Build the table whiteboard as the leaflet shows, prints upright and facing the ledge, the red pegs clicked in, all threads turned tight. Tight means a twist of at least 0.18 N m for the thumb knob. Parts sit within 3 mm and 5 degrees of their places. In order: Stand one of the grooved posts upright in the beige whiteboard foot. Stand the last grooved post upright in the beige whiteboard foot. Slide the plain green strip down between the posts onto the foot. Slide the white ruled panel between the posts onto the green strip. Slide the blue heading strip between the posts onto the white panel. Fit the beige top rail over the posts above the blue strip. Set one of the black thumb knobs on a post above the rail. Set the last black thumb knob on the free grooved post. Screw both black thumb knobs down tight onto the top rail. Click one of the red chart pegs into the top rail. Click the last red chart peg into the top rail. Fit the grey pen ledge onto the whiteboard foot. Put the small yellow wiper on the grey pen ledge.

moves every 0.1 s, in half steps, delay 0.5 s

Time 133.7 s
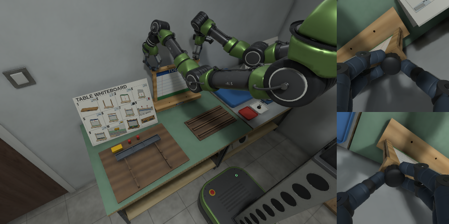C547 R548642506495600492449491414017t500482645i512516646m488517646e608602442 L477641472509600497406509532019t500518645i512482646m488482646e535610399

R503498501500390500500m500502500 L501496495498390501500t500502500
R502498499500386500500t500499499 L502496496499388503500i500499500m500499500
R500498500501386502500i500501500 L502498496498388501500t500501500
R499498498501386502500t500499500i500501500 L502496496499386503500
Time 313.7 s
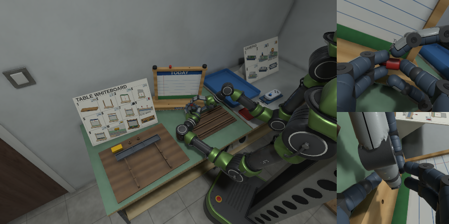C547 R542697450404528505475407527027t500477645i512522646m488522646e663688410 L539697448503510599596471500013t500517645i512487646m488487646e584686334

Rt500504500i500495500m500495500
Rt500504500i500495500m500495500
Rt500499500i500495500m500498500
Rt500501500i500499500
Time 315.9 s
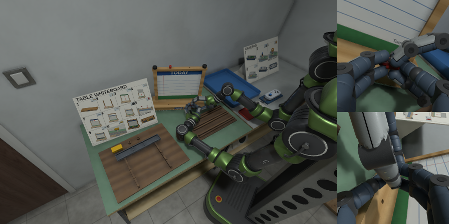C547 R542697450404528505475407527006t500487645i512510646m488510647e663688410 L539697448503510599596471500012t500517645i512487646m488487646e584686334

Lt500505500
hold
Lm500497500
hold
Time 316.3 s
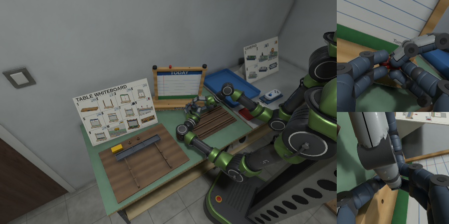C547 R542697450404528505475407527005t500487645i512510646m488510647e663688410 L539697448503510599596471500016t500519645i512485647m488485646e584686334

L501498496
L501496492
L502496486
L501496480
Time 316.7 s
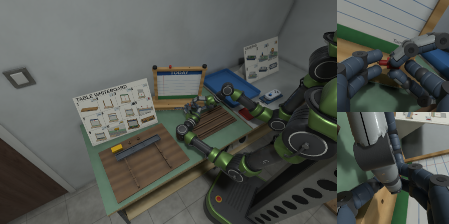C547 R542697450404528505475407527005t500488645i512509646m488510646e663688410 L539697448503510599596471500030t500525645i512477647m488477646e584686334

L502496473
L500496465
L500494464
L501496467
L500496478
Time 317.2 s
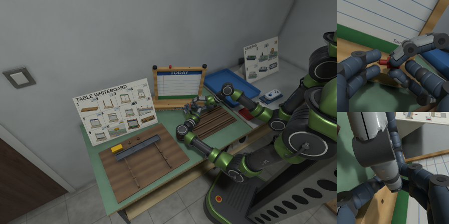C547 R542697450404528505475407527005t500488645i512509646m488510646e663688410 L539697447503510599596471500031t500525645i512476647m488476646e584686334

L500498488
hold
hold
hold
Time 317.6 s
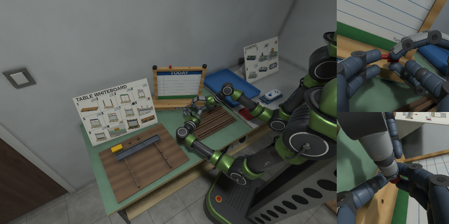C547 R542697450404528505475407527005t500488645i512509646m488510646e663688410 L539697442503510599596471500031t500525645i512476647m488476646e586687331

L498494490503496508500t500509500i500491500m500492500
R502496498 L495492483507494515500t500517500i500483500m500484500
R502490500506496501500 L492488477510492521500t500515500m500485500
R502480500513492502500 L490488475510492523500
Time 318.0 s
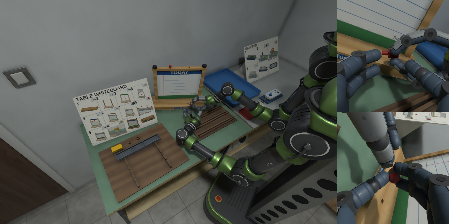C547 R542697450404528505475407527005t500488645i512509646m488510646e663688410 L539696439503510599596471500031t500525645i512476647m488476646e587687330

R502472500517488503500 L488486476510492525500
R502468500521486503500 L487486474511492527500
R502466500523484504500 L487484474511492529500
R502464500525482504500 L487482472511490531500
R502460500525482504500 L487480472512490533500
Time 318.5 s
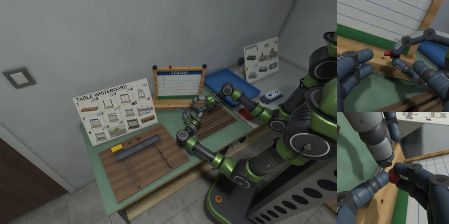C547 R542697450404528505475407527005t500488645i512509646m488510646e663688410 L538695437500507600597477502057t500538646i512464647m488464647e589687328

R500458500527480504500 L487480472514490536500
R500454500531480505500 L487478472515492538500
R500452500535478504500 L485474474515492542500
R500448500537476504500 L486472478514492546500
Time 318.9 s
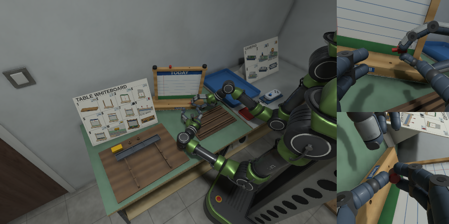C547 R542692450403526500474404515005t500488645i512509646m488510646e662688410 L536693433495501600599491505064t500541646i512460647m488460647e591688326

R498444502541474503500 L485470482515494550500
R498442502543472503500 L486466488515496554500
R496438503547470502500 L487462494518498558500
R494436503551468501500 L488460502519500562500
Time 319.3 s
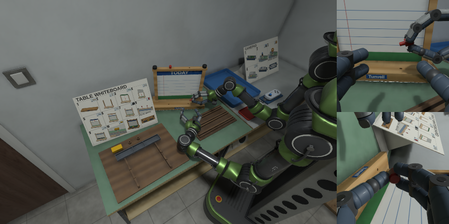C547 R542685450403524493476403497005t500488645i512509646m488510646e660688411 L533690428490492599599511511064t500541646i512460647m488460647e593688324

R495434505553466499500 L488456510519504564500
R493434505554466497500 L487452518518506568500
R493432507556466496500 L486452527518508570500
R491432510558466494500 L485450533519512574500
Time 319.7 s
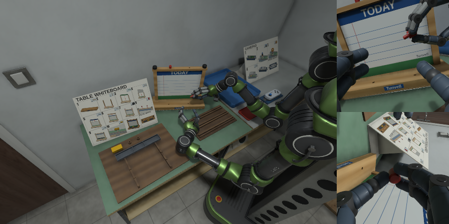C547 R542677450404525485480406471005t500488645i512509646m488510646e656688414 L530685425490481598592536516064t500541646i512460647m488460647e594688323

R492430514560466494500 L482450538519514574500
R495430517559468490500 L480450538519516576500
R495428519561468490500 L476450539519516576500
R497430521558470486500 L474452537519516578500
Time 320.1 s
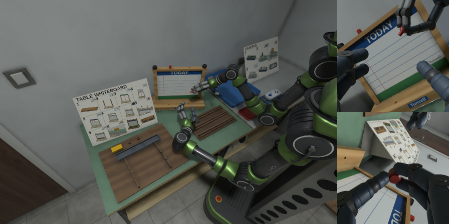C547 R541666450408531475489419442005t500488645i512509646m488510646e649686418 L528678426501469595573565521064t500541646i512460647m488460647e589688326

R496432525558472484500 L469454534519516578500
R497438529554474483500 L469454530517516576500
R498442533552476481500 L468456528515518577500
R498450535547476478500 L472456525515518577500
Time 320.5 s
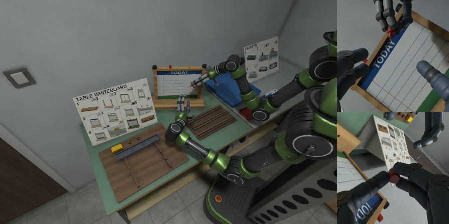C547 R539655452415544470500444417005t500488645i512509646m488510646e639683424 L526669432523463590542587525064t500541646i512460647m488460647e579685332

R498456537544478474500 L476456524513520575500
R496464537540480471500 L482456525512522573500
R494470538535480468500 L488456526512522573500
R492478536529482467500 L497456529512524571500
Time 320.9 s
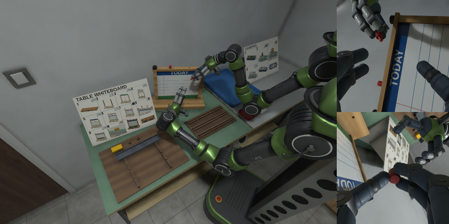C547 R538645457425560474512473404005t500488645i512509646m488510646e626676430 L521662438547469583503594533064t500541646i512460647m488460647e566680341

R490486536525482465500 L503454530514524569500
R490492536521484466500 L512452533513526567500
R490494534518484464500 L518452535513526563500
R491498532514484465500 L523454539512526559500
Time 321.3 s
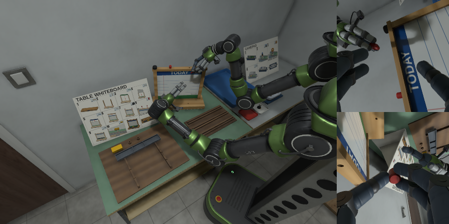C547 R538638463437576483523496403005t500488645i512509646m488510646e616669435 L517655442565488575468585542064t500541646i512460647m488460647e556673348

R491500528512486465500 L527456538512526557500
R490502526509486468500 L529456540511524553500
R490502524507488468500t500506499m500492497 L531458537510524549500
R492502522505488471500 L533460537509522543500
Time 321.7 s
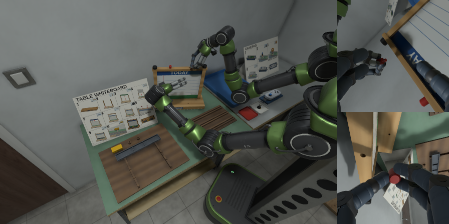C547 R536635469455589489533506406005t500488645i512509646m488510646e607660438 L517649447576511564445563554064t500541646i512460647m488460647e549665355

R492502522503488471500 L532462535509522541500
R491504520503488471500 L532464533508520537500
R493504517501490471500 L530466531508518535500
R496502511501492480500t500507497m500493497 L530470531507518531500
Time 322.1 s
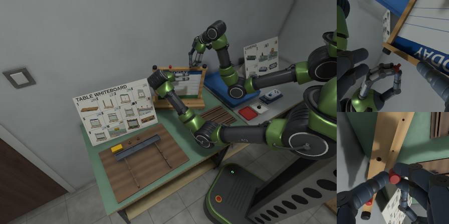C547 R535636475475597493542505410005t500488645i512509646m488510646e601653440 L521642453577533554437539567064t500541646i512460647m488460647e547659363

L527470530507516529500
L529472527507516527500
L526474524506514525500
L519480517505510517500
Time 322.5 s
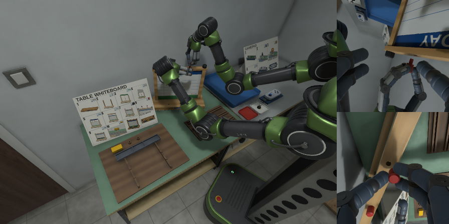C547 R533636479493600494549499413005t500487646i512509646m488509646e596647442 L525636459573550546439519576064t500541646i512460647m488460647e547654370

hold
hold
hold
hold
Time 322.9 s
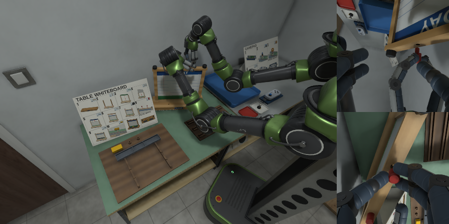C547 R533637480502600494552494415005t500487645i512509646m488510646e594643442 L530632464568560541444506583064t500541646i512460647m488460647e548649376

hold
R504500499502500502500
R504502499
R504504497504500501500
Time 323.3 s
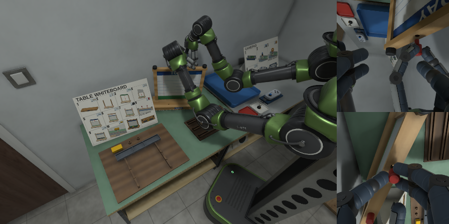C547 R533637480502600494552494415005t500487645i512509646m488510646e594643442 L532630467565565540448500585064t500541646i512460647m488460647e549648378

R502506498504500501500
R502508498 L506502499
R502510498 L509504503
R502508498502500500500 L513510506
R502508498 L517512507
